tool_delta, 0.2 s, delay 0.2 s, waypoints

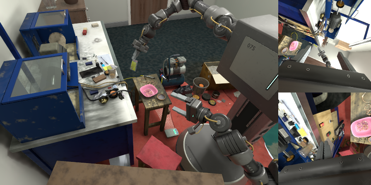R -35 673 1008, -49 82 -30, 80 56 21, 1. L 167 569 494, -72 18 67, -22 -97 2, 89. Camera 1456, 0 72 70, 100 0 0

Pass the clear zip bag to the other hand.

R404538527500499500499 L481471526513510469492
